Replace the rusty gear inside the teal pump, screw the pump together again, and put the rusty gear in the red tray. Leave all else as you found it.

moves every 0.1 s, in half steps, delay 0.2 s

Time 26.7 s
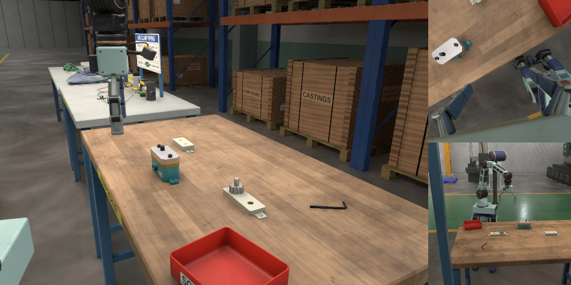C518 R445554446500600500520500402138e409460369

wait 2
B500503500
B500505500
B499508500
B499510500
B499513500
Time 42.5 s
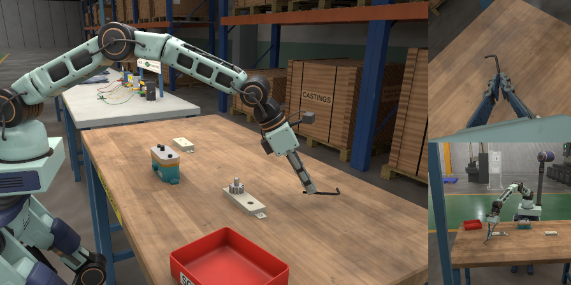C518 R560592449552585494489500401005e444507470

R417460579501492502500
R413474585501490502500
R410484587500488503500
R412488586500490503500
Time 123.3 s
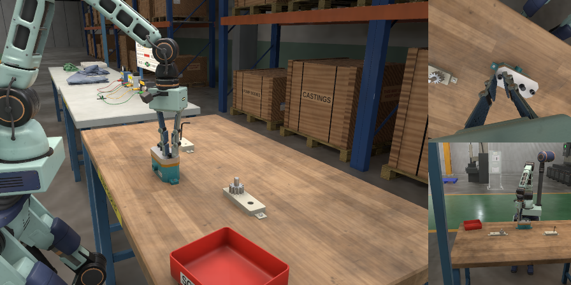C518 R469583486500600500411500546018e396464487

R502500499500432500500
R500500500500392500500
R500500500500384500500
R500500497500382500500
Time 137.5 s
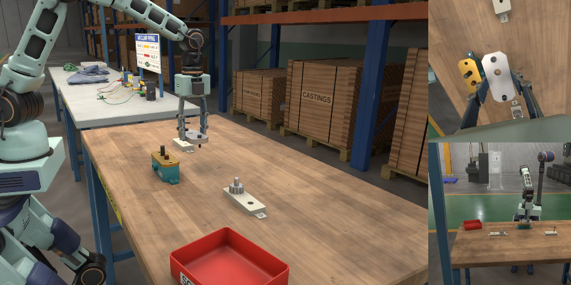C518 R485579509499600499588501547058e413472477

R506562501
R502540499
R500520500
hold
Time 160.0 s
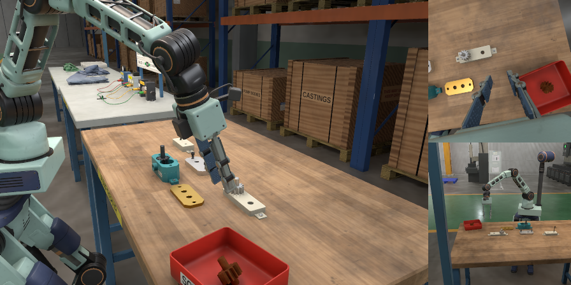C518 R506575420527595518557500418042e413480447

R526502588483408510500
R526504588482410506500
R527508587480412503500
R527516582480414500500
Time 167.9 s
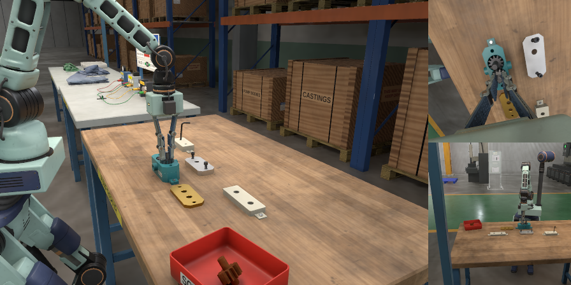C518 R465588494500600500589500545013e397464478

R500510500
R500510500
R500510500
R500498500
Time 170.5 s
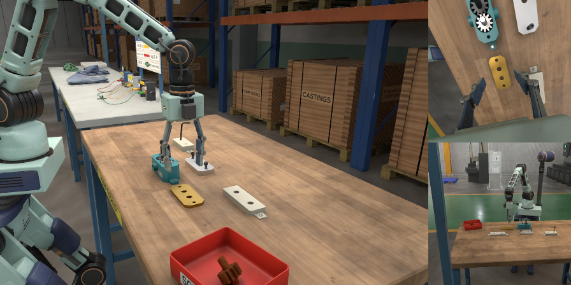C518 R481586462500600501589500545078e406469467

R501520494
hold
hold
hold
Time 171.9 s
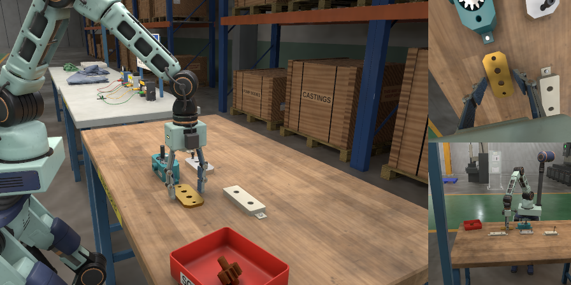C518 R482602460500600500589501545072e415476464

R500500500500500500479
hold
hold
hold
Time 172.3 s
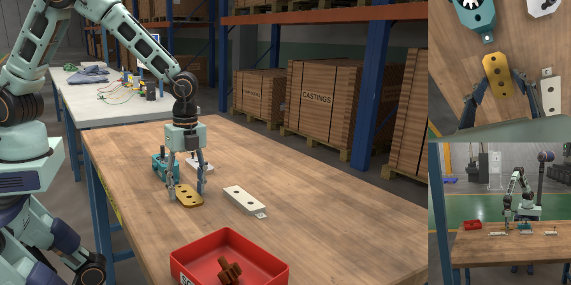C518 R482603460500600500589500545066e416476464

hold
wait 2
R500500500500500500490
hold
hold
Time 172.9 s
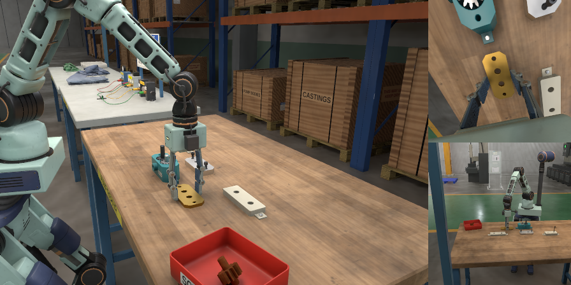C518 R482603460500600500589500545057e416476464

hold
hold
R500480500
R501460502
R499438506
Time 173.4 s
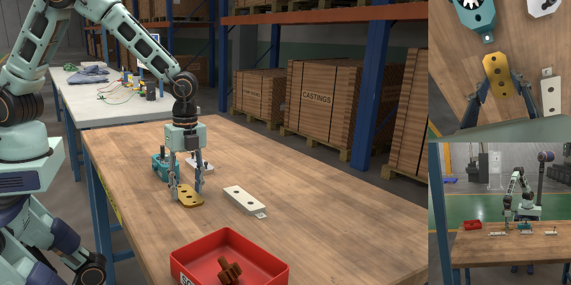C518 R482603460500600500589500545057e416476464

R494424509
R489408518
R484404532
R472424559
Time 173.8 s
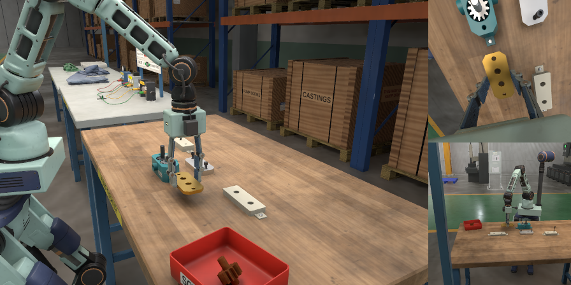C518 R482591461500600499589500546057e410472466

R458452584
R450478597501498502500
R450492600
R453498595
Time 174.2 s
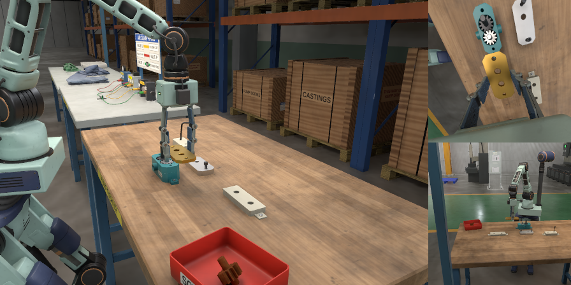C518 R476575473500600499589500545057e398465473

R457498587
R468506561
R481516534
R492512513
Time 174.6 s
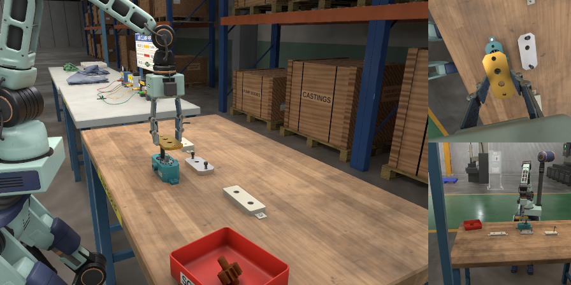C518 R465575493500600499589501546057e390462479

hold
R500498500
hold
hold
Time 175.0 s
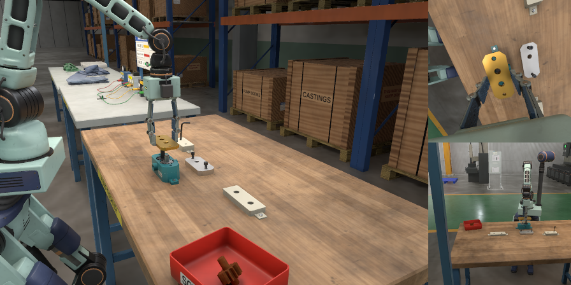C518 R463577498499600500589501546057e390462480

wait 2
R500498500
R500502500
R500504500500500497500
R499506498
R499506498
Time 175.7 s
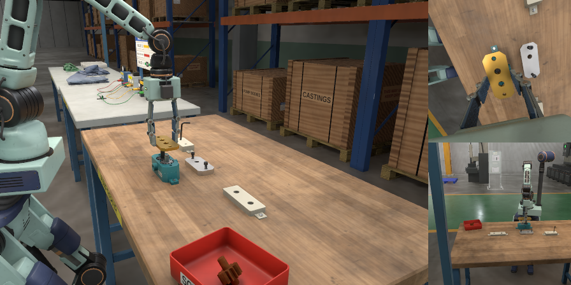C518 R463578498499600500589500546057e391462480

R502508499
R500508500
R500508500
R500508500
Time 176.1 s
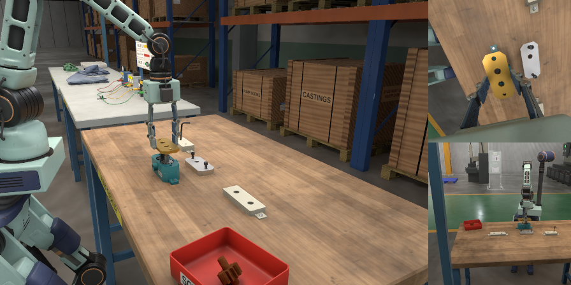C518 R463580498500600500589500546057e391462480

R500508500
R500508500
R500508500
R500508500
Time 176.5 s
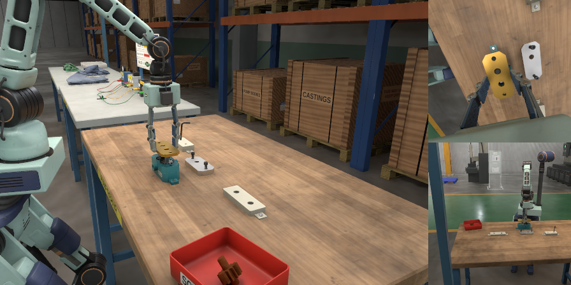C518 R463582498500600500589500546057e392462479

R500508500
R500508500
R500508500
R500506500
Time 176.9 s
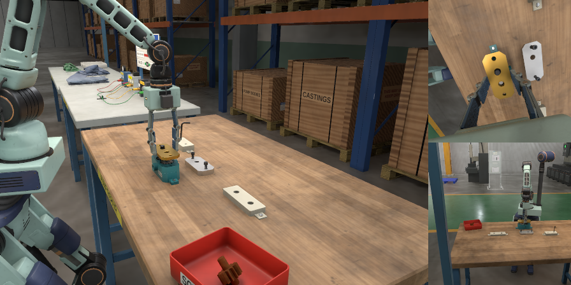C518 R463585498500600500589500546057e394463479

R500494500
hold
hold
hold
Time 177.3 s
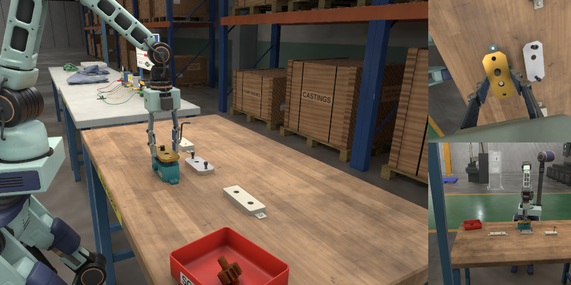C518 R463586498500600500589500546057e395463479

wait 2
R500496500
R498492501
hold
R500498503
R500506503
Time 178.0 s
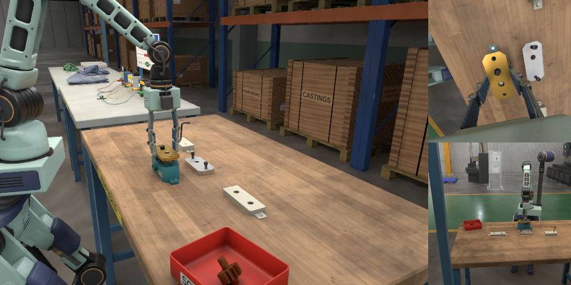C518 R463585498500600500589500546057e394463479

R500508500
R500508500
R500494500500500500500
hold
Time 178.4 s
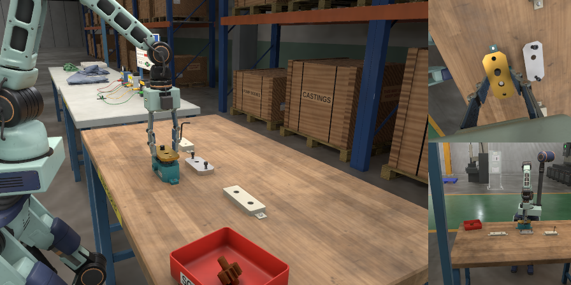C518 R463586498500600500589500546057e395463479

hold
hold
hold
hold
R500496500
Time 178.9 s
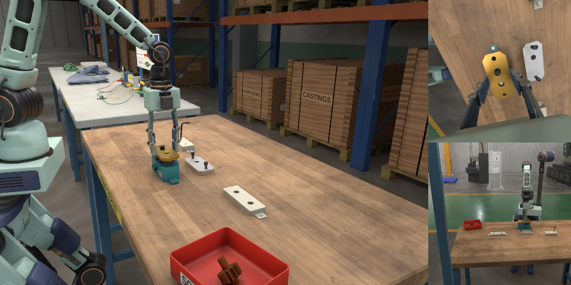C518 R463585498500600500589500546057e394463479

R502492499
hold
R500500497
R502506499
R500510500
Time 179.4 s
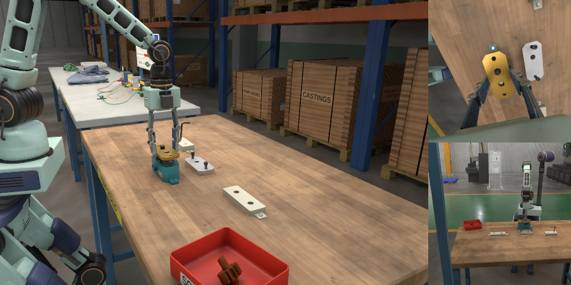C518 R463585498500600500589500546057e394463479

R500510500
R502510499
R502508499
R500510500
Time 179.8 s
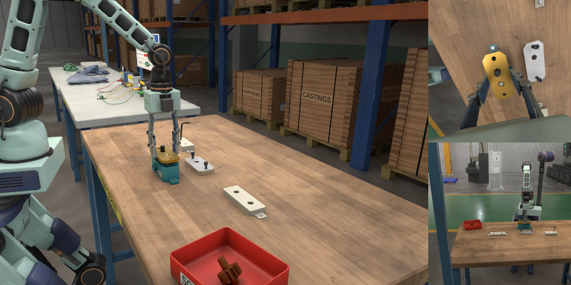C518 R463587498500600500589500546057e395463479

R500510500500500500500
R502508499
R502508499
R500498500
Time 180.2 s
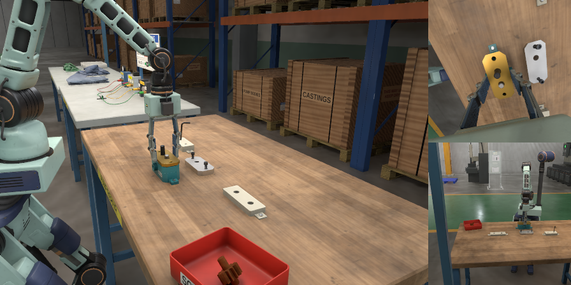C518 R463590498500600500589500546057e397464479

hold
hold
hold
hold
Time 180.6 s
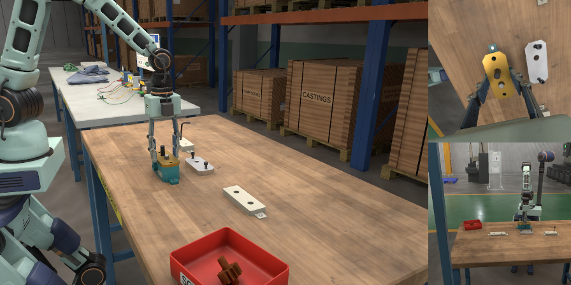C518 R463590498500600500589500546057e398464479

hold
R500500500500500500515
R502500499
hold
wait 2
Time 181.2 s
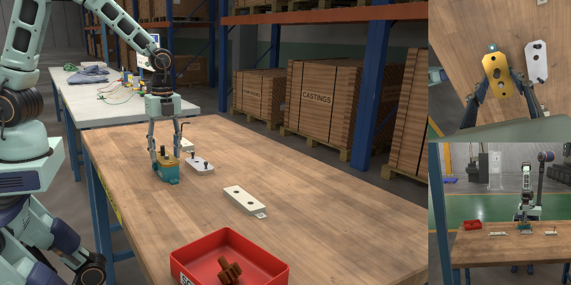C518 R463590498500600500589500546068e398464479

R498486501
R498466501500500500506
R508448504
R520440510
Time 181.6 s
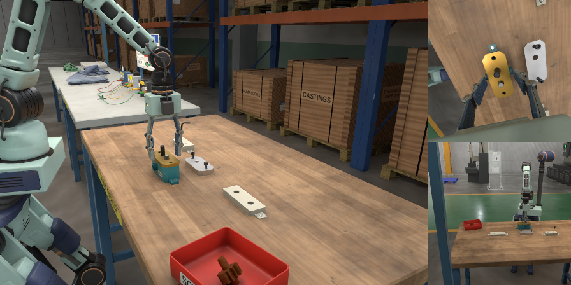C518 R463588498500600500589500546074e397464479

R547452522
R576472538
R588502544
R581528542
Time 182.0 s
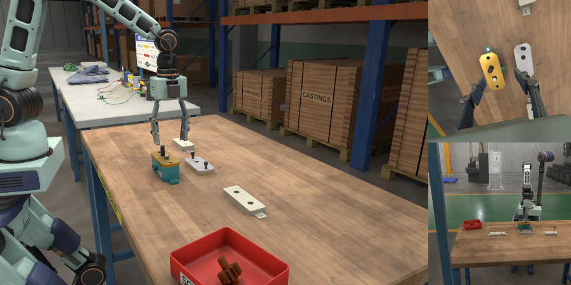C518 R470577501500600500589500546078e395463480

R561548532
R543566520
R524564512
R515548506
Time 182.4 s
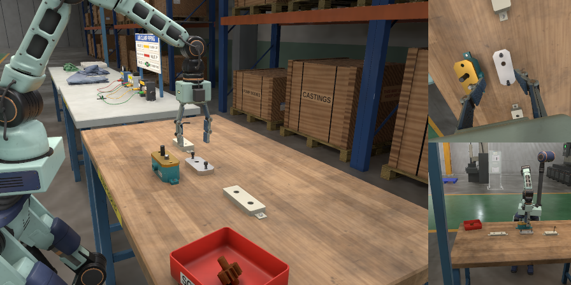C518 R486584509499600500589501546078e412472481

R508528504
hold
hold
hold
